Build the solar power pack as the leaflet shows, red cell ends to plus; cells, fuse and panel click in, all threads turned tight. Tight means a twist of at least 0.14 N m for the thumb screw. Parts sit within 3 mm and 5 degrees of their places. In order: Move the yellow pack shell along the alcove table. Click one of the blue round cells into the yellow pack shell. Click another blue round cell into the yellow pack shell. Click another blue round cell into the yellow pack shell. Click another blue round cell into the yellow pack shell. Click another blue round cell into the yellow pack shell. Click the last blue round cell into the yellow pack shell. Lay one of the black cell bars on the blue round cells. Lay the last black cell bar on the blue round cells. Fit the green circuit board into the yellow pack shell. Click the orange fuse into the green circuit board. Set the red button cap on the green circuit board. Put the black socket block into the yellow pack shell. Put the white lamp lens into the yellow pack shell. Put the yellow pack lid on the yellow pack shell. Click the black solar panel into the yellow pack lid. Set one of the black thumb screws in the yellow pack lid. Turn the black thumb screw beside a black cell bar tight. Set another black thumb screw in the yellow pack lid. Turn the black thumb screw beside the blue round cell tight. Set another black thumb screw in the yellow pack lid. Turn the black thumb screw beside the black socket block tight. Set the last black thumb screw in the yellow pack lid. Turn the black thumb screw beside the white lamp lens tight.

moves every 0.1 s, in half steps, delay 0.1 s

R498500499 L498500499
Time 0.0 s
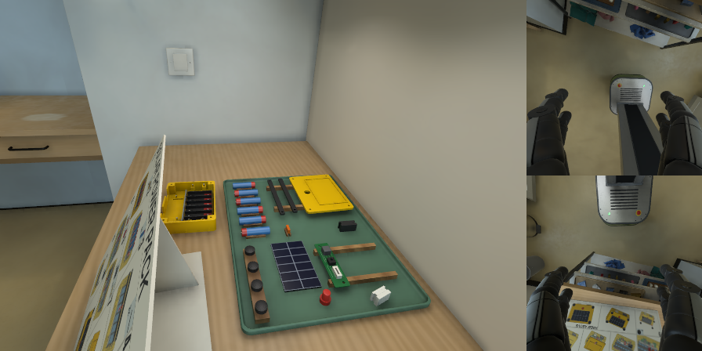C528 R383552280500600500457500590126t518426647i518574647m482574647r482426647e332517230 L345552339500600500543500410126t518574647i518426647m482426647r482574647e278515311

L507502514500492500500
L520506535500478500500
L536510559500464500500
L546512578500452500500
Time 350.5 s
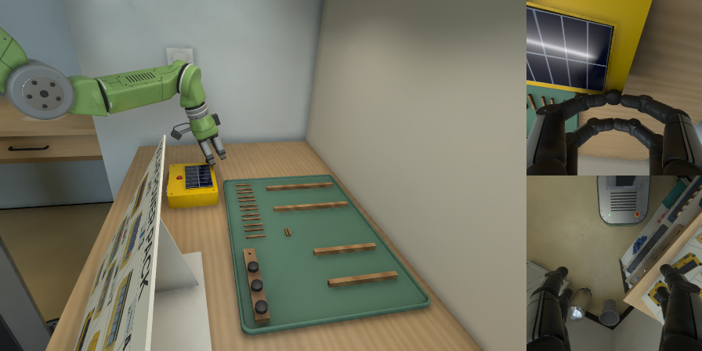C528 R385540270500600500569500572126t518426647i518574647m482574647r482426647e320506299 L468592450528596509471500596015t518514631i518483631m482494631r482505631e397529389

L495500482500616500500
L493498484500616498500
L489498486500614498500
L487498487500614500500
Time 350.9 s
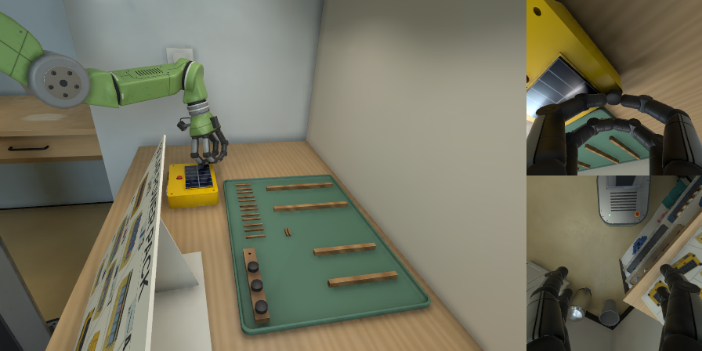C528 R385540270500600500569500572126t518426647i518574647m482574647r482426647e320506299 L468592446526596485551500586015t518515631i518483631m482494631r482505631e401526396

L482500491500616500500
L482500493500616500500
L480498497500616500500
L480498501500616500500
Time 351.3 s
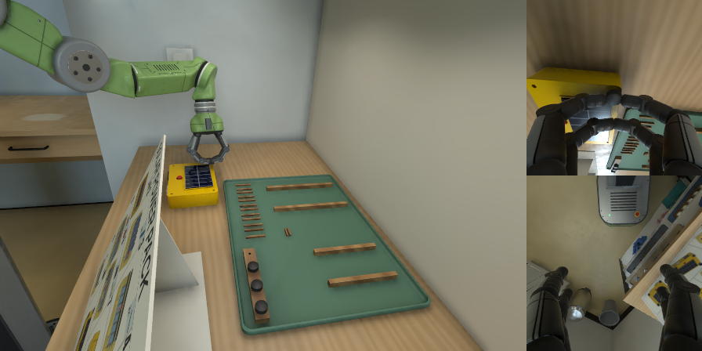C528 R385540270500600500569500572126t518426647i518574647m482574647r482426647e320506299 L464592443506596472598500520015t518515631i518483631m482494631r482505631e408520404

L482498505500616500500
L482498507500616500500
L484498511500614500500
L485498513502612500500
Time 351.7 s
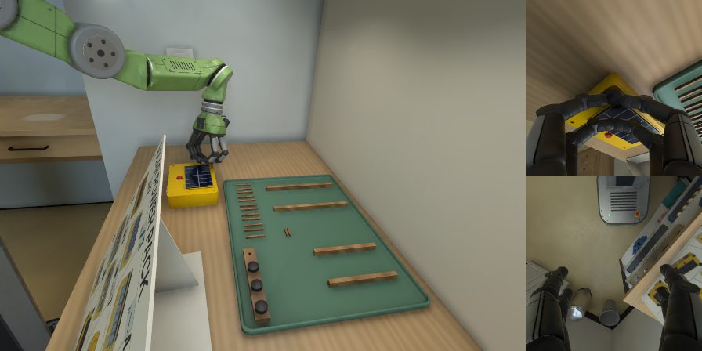C528 R385540270500600500569500572126t518426647i518574647m482574647r482426647e320506299 L460592444483596476580499440015t518515631i518484631m482494631r482505631e416514408

L489498514502600500500
L494498512500582500500
L496498510500562500500
L498498506500542500500
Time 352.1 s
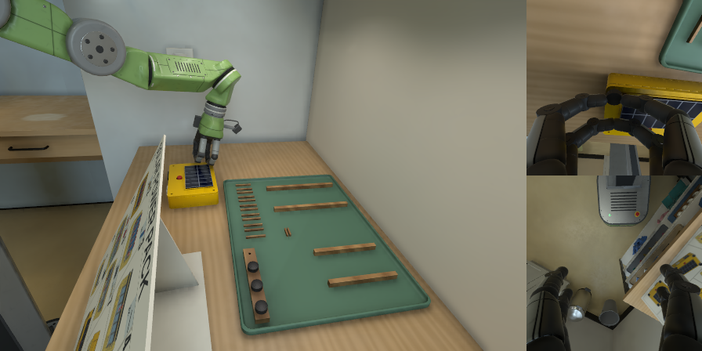C528 R385540270500600500569500573126t518426647i518574647m482574647r482426647e320506299 L458592447472596492526500404015t518515631i518484631m482494631r482505631e418511405

L498498504500522500500
Le508484504
hold
hold
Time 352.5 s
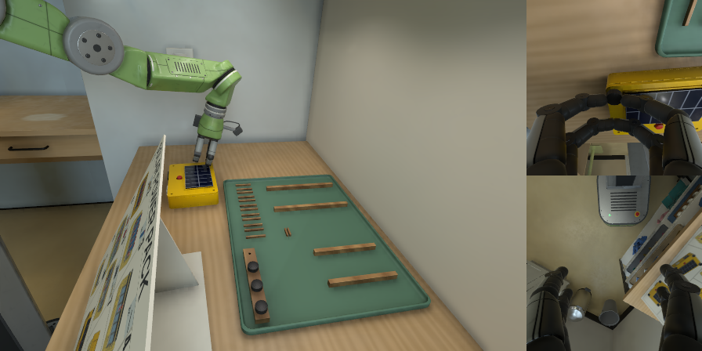C528 R385540270500600500569500572126t518426647i518574647m482574647r482426647e320506299 L458592448472596496512500401015t518515631i518484631m482494631r482505631e418511404

Lt500494497i500510496m500510495r500490495
Lt500498499i500504499m500503498r500497498
Lt500501500i500499500m500499500r500501500
Lt500501500
Lt500502500i500498500m500498500r500502500
Lt500502500i500498500m500498500r500502500
Lt500505500i500494500m500493500r500507500
Lt500507499i500492499m500486499r500514499
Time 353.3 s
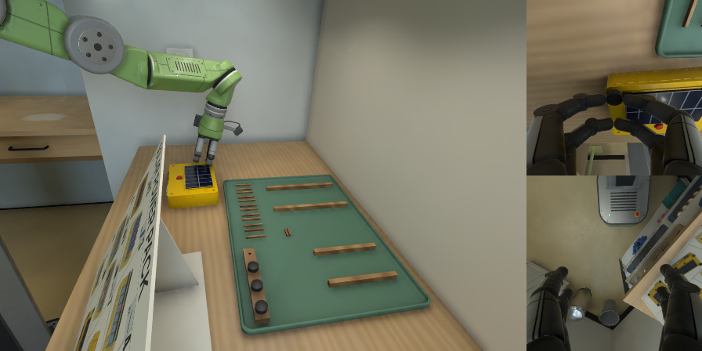C528 R385540270500600500569500572126t518426647i518574647m482574647r482426647e320506299 L458592448472596496512500401021t518518631i518481631m482491631r482508631e418510404

Lt500505499i500495499
Lt500501500i500499500m500492500
Lt500498500i500503500m500497500
hold
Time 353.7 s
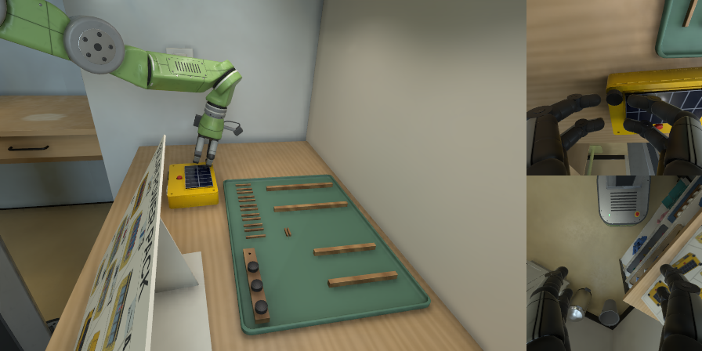C528 R385540270500600500569500572126t518426647i518574647m482574647r482426647e320506299 L458592448472596496512500401032t518523631i518476631m482479631r482521630e418510404

L498498498500494500500
L500498492502456496500
L502498488502412492500
L505498486502392492500
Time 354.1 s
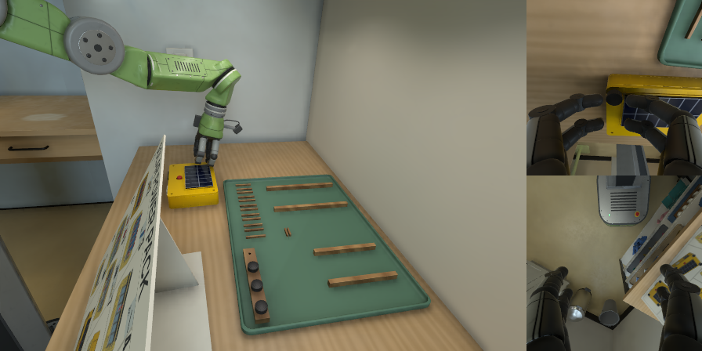C528 R386540270500600500569500572126t518426647i518574647m482574647r482426647e320506299 L458592447475596491533500406027t518522630i518478631m482479631r482522630e418511404

L506498488504388492500
L508500488506388494500
L512500491508388496500
L514500495510388498500
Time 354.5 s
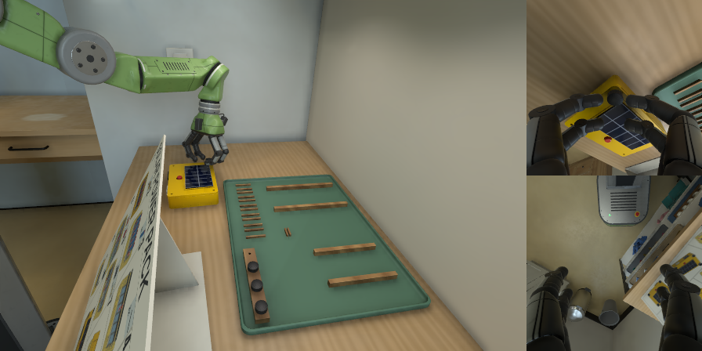C528 R385540270500600500569500572126t518426647i518574647m482574647r482426647e320506299 L460592444490598481587500451027t518522630i518478631m482479631r482522630e412515404

L514500499510388498500
L514500501506388498500
L514500505500388500500
L512498508498388500500
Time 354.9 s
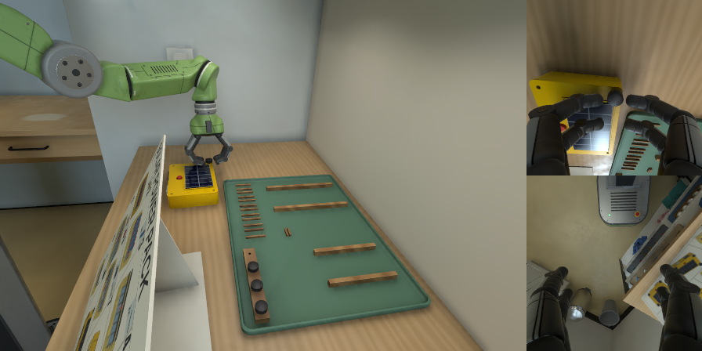C528 R385540270500600500569500572126t518426647i518574647m482574647r482426647e320506299 L465593444506599486592500540027t518522630i518478631m482479631r482522630e407521399

L510498510500388500500
L507500512500388500500
L505498514500390500500
L501498516500388500500
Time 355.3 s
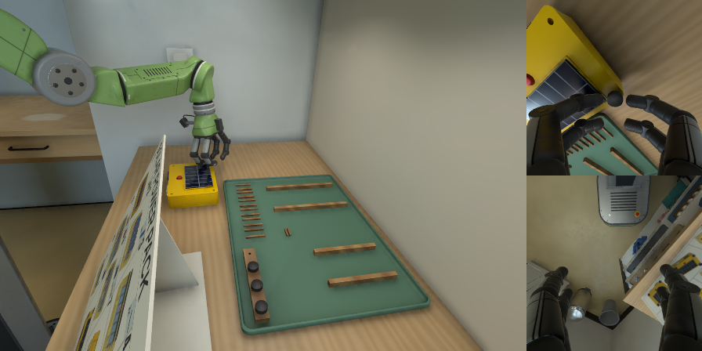C528 R385540270500600500569500572126t518426647i518574647m482574647r482426647e320506299 L467593447515599494533500594027t518522630i518478631m482479631r482522630e404524396

L497498516500388500500
L493500514500388500500
L491500514500388500500
L489498514500388500500
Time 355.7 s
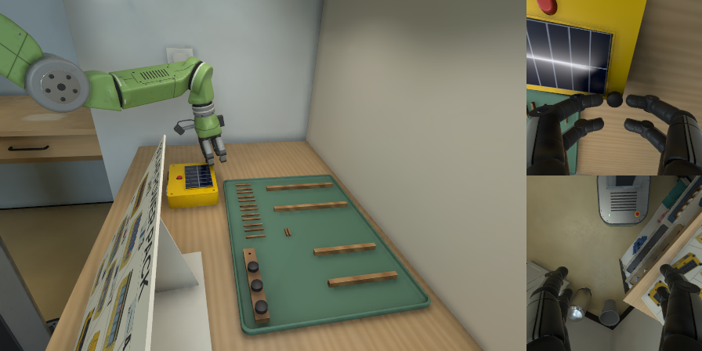C528 R385540270500600500569500572126t518426647i518574647m482574647r482426647e320506299 L467593450514599505463500593027t518522630i518478631m482479631r482522630e402527394

L488498511500388500500
L484498507500388500500
L482498505500388500500
L482498501500386500500
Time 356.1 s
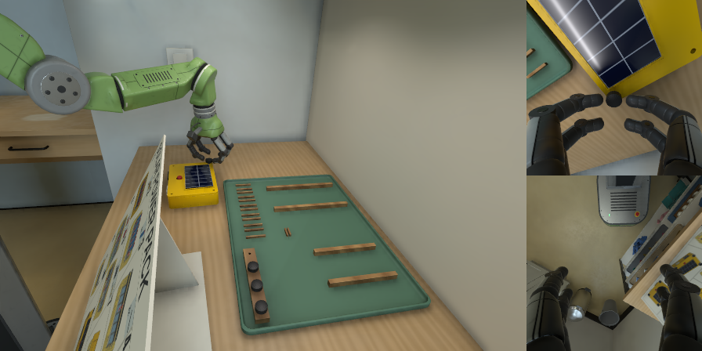C528 R385540270500600500569500572126t518426647i518574647m482574647r482426647e320506299 L464593453504599515404500527027t518522630i518478631m482479631r482522630e403527393

L482498499500388500500
L482498495500388500500
L484496493500390500500
L486500489500404500500
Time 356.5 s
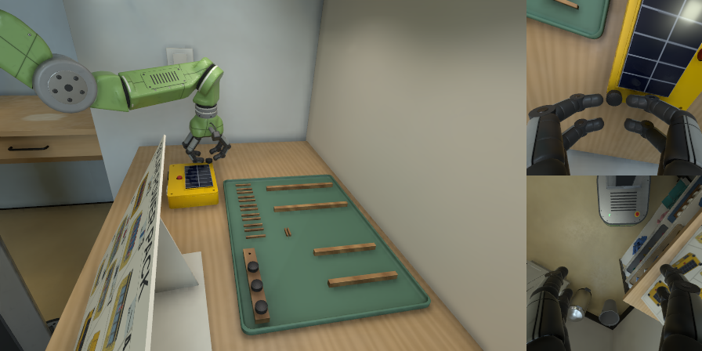C528 R385540270500600500569500572126t518426647i518574647m482574647r482426647e320506299 L461592453494599514410501457027t518522630i518478631m482479631r482522630e406527394

L490500492500424500500
L492498494500446500500
L494498496498464500500
L496498496498482500500
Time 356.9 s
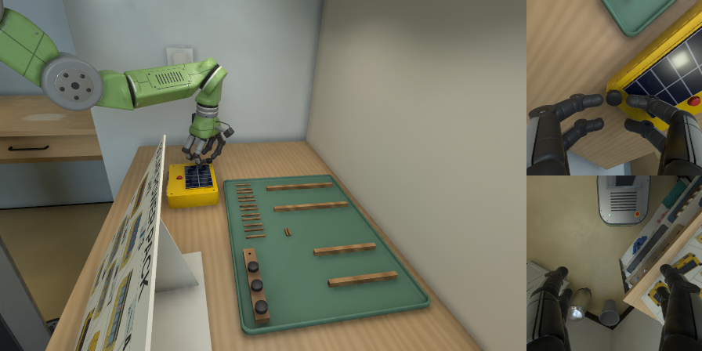C528 R385540270500600500569500572126t518426647i518574647m482574647r482426647e320506299 L459593451487599508451501413027t518522630i518478631m482479631r482522630e408526396

hold
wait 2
Lt500494500i500506500m500506500r500495500
Lt500489500i500511500m500511500r500489500
Lt500499499i500502499m500502499r500498499
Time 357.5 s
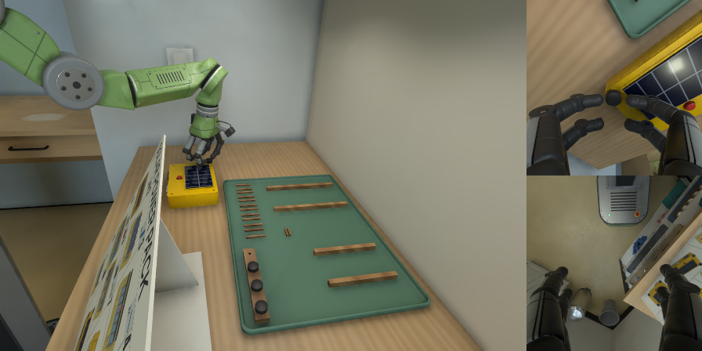C528 R385540270500600500569500572126t518426647i518574647m482574647r482426647e320506299 L458593450486599507455500410025t518521630i518479631m482479631r482521630e408526397

Lt500499498i500504497m500504497r500496497
Lt500497496i500508494m500505495r500495495
Lt500494497i500510494m500508495r500492496
L500498502502524500500t500494498i500511495m500508497r500492497
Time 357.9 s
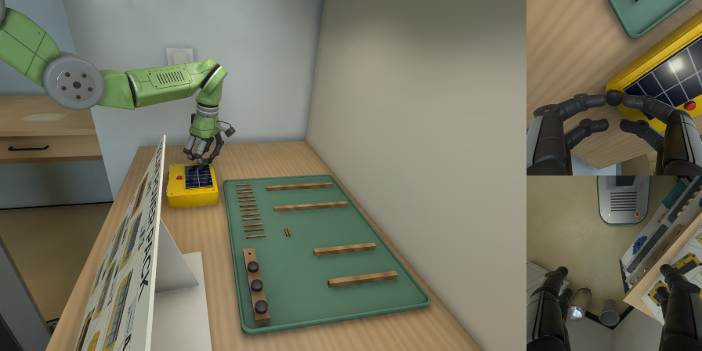C528 R385540270500600500569500572126t518426647i518574647m482574647r482426647e320506299 L459593451486599507455500410017t518516629i518483630m482486628r482514628e408526397

L504498508502568500500t500493498i500511495r500495499
L508496510500600500500i500511496r500497500
L512498510500610500500t500492497i500512495m500502500r500498500
L514500507500612500500t500493497r500498500
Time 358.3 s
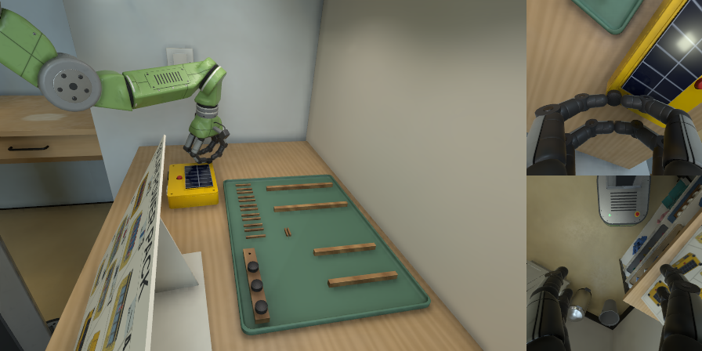C528 R385540270500600500569500572126t518426647i518574647m482574647r482426647e320506299 L460593452490599512423500436015t518515629i518483630m482493625r482507626e407526395

L514500503502612500500
L514500501500612500500
L514500497500612500500
L512500493500612498500
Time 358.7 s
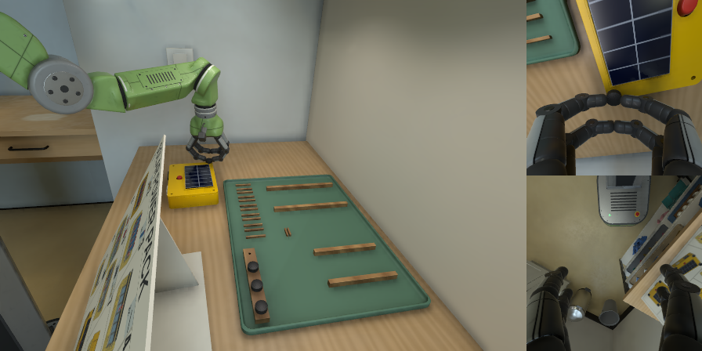C528 R385540270500600500569500572126t518426647i518574647m482574647r482426647e320506299 L464592453502599515401500513015t518515630i518484630m482494626r482507626e404527394

L510500490500612498500
L509500486500612500500
L505500484500612500500
L503500484500612500500
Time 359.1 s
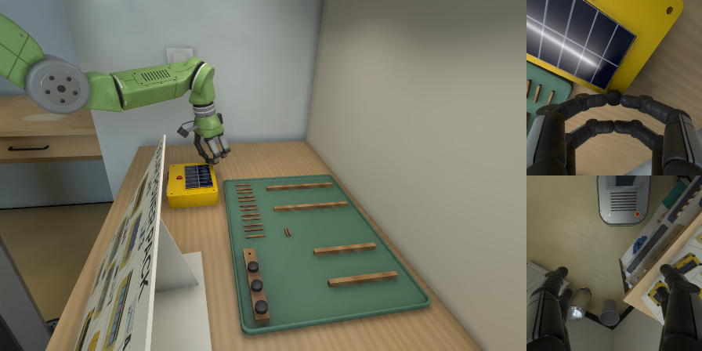C528 R385540270500600500569500572126t518426647i518574647m482574647r482426647e320506299 L467592452512599509442500581015t518515630i518484631m482494626r482507626e402527394

L499500482500612500500
L495500482500612500500
L491500484500612500500
L489500486500610500500
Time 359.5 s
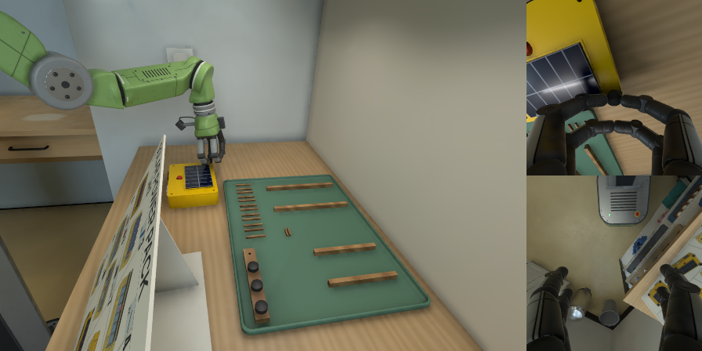C528 R385540270500600500569500572126t518426647i518574647m482574647r482426647e320506299 L468592448515599497520500598015t518515630i518484631m482494626r482507626e403526396

L485500487498612500500
L482500489498612500500
L480500493500612500500
L480500495500612500500
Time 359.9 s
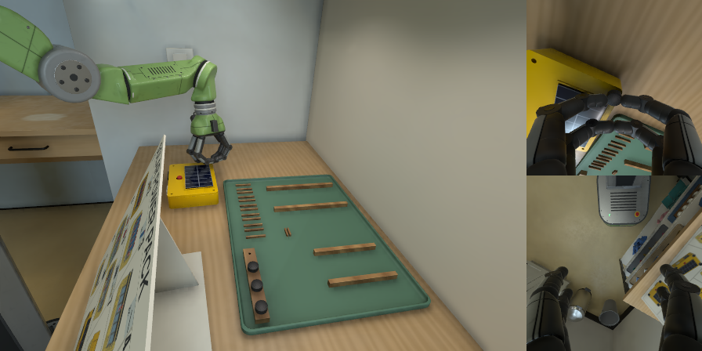C528 R385540270500600500569500572126t518426647i518574647m482574647r482426647e320506299 L466593445508599487585500553015t518515630i518484631m482494626r482507626e406523399

L480500499500612500500
L480500503500612502500
L480500507500612502500
L482500509500612500500
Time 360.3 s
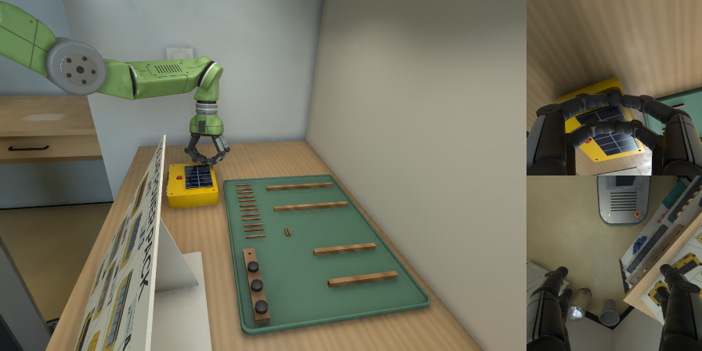C528 R385540270500600500569500572126t518426647i518574647m482574647r482426647e320506299 L462593444496599485596500474015t518515630i518484630m482494626r482507626e409520400

L483500513500612500500
L487500513500604502500
L491500514500590502500
L494500512500570500500
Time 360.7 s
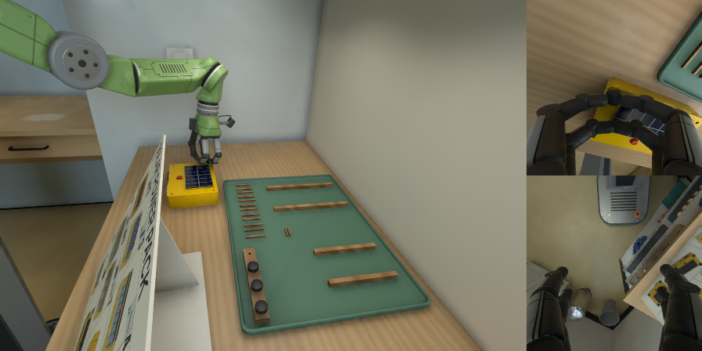C528 R385540270500600500569500572126t518426647i518574647m482574647r482426647e320506299 L459593446487599492548500412015t518515630i518484630m482494626r482507626e411517400

L496500508502550500500
L496500506502530500500
hold
hold
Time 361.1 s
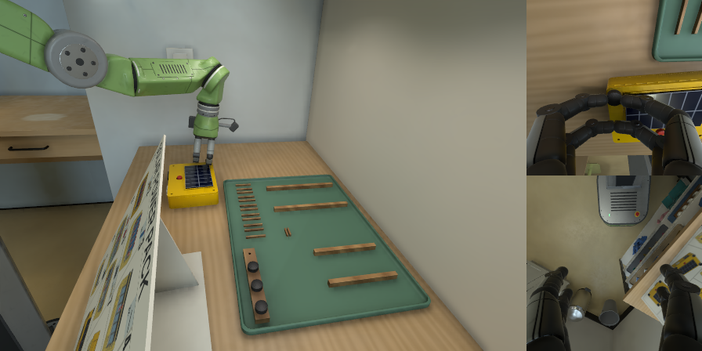C528 R385540270500600500569500572126t518426647i518574647m482574647r482426647e320506299 L458593448485599498511500401015t518515630i518484630m482494626r482507626e410516399

hold
Lt500496498i500506497
Lt500501500i500501500m500501500r500499500
Li500499500m500499500r500501500
L498500502500500500500t500502500i500498500m500498500r500502500
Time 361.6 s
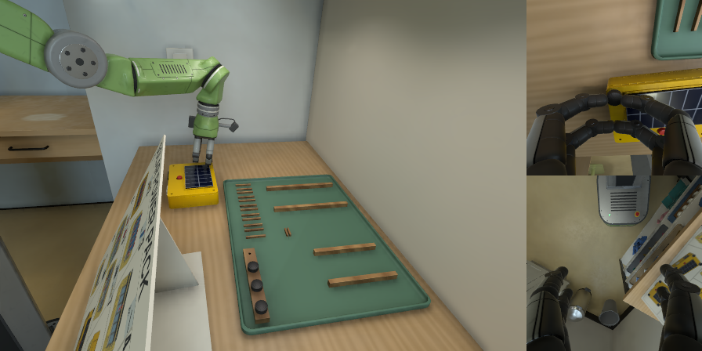C528 R385540270500600500569500572126t518426647i518574647m482574647r482426647e320506299 L458593448485599498510500400016t518516630i518484631m482493626r482507627e410516399

Lt500502500i500498500m500497500r500503500
L498498500t500502500i500497500m500497500r500503500
Lt500506501i500495500m500490502r500510502
Li500497500m500490503r500510503
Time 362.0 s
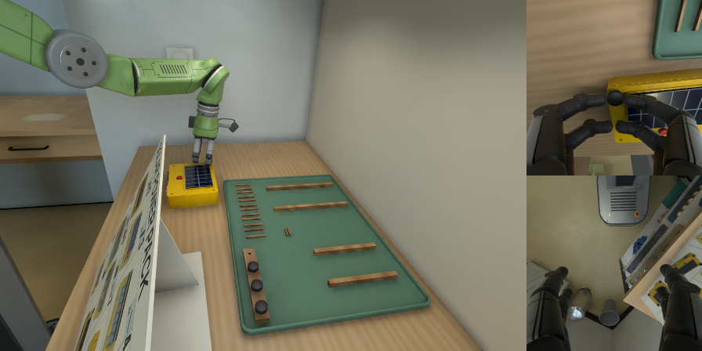C528 R385540270500600500569500572126t518426647i518574647m482574647r482426647e320506299 L458593448485599498510500400021t518518630i518482631m482491626r482510626e410516400

Lt500502500m500491503r500509503
Lt500499500m500494502r500505502
Lm500497502
Lm500498501r500502501
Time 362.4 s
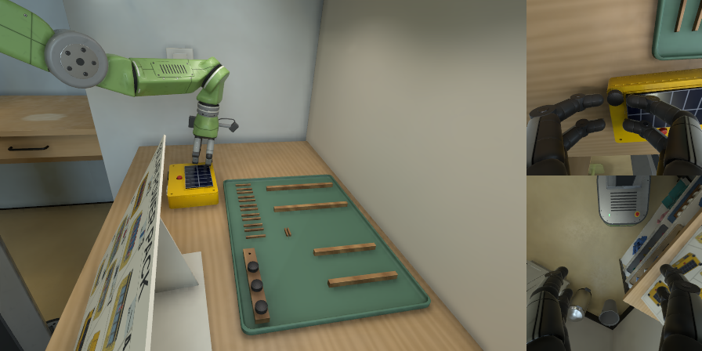C528 R385540270500600500569500572126t518426647i518574647m482574647r482426647e320506299 L458593448485599498510500400027t518522630i518479631m482480629r482520630e410516399

L500498496500476500500
L500498490500432500500
L503498486500400500500
L507498486500388500500
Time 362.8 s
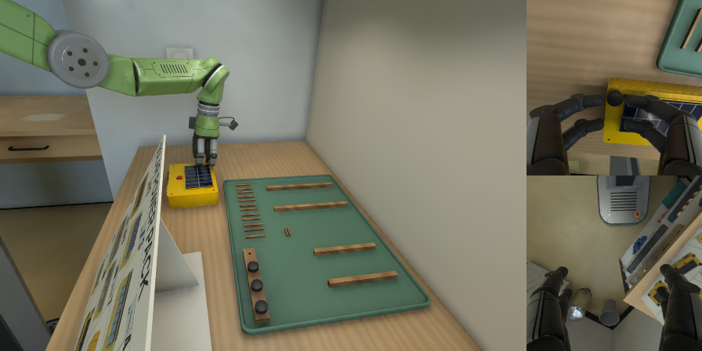C528 R385540270500600500569500572126t518426647i518574647m482574647r482426647e320506299 L459593447486599494540500409027t518522631i518479631m482479630r482521630e411517400

L511498486500386500500
L510498490500388500500
L512498493500386500500
L514498497500386500500
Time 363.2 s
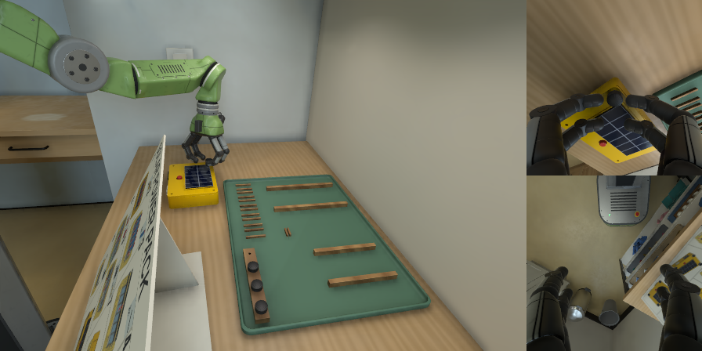C528 R385540270500600500569500572126t518426647i518574647m482574647r482426647e320506299 L461593444493599486591500458027t518521631i518479631m482479630r482521630e410519401

L514498501500386498500
L514500503500388498500
L512500504500388500500
L512498508500388500500
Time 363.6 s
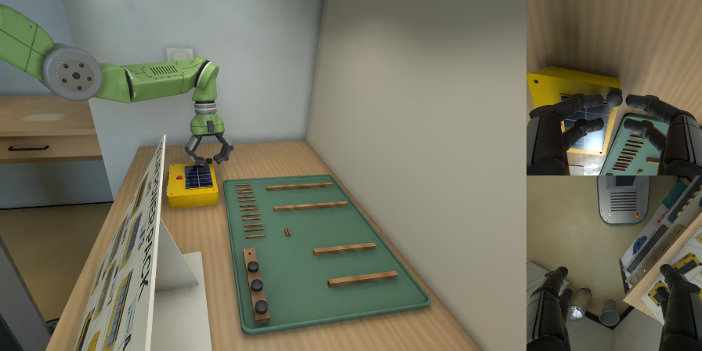C528 R385540270500600500569500572126t518426647i518574647m482574647r482426647e320506299 L465593445507599487588500548027t518521631i518479631m482479630r482521630e406523399

L509498512500386498500
L507498514500386498500
L501498516500388500500
L499498516500388500500
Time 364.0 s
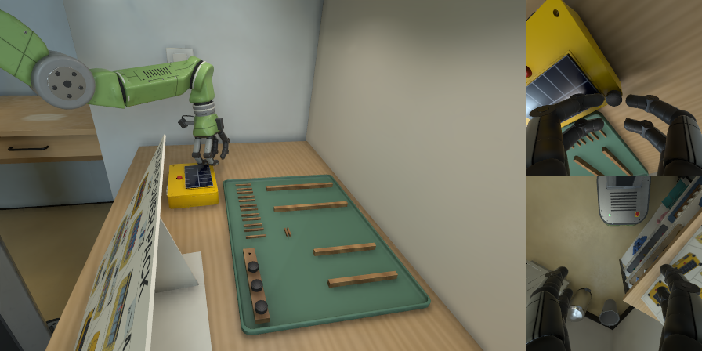C528 R385540270500600500569500572126t518426647i518574647m482574647r482426647e320506299 L468593448515599497524500597027t518521631i518479631m482479630r482521630e403526396

L497500516500388500500
L493498516500386500500
L489498514500386500500
L488498511500388498500
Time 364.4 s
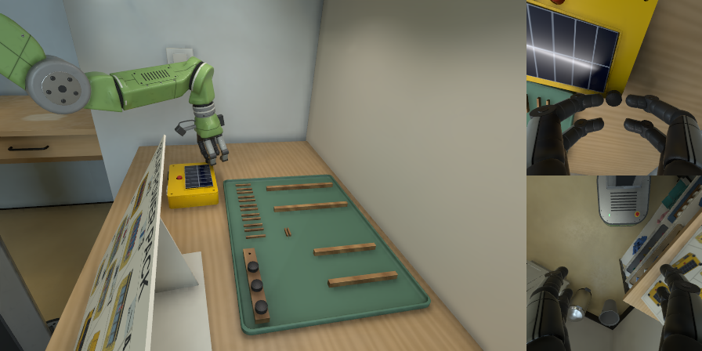C528 R385540270500600500569500572126t518426647i518574647m482574647r482426647e320506299 L467593451513599509444500583027t518521631i518479631m482479630r482521630e402527394

L486500509500388500500
L484498507500386500500
L482498503500386500500
L480498499500386500500
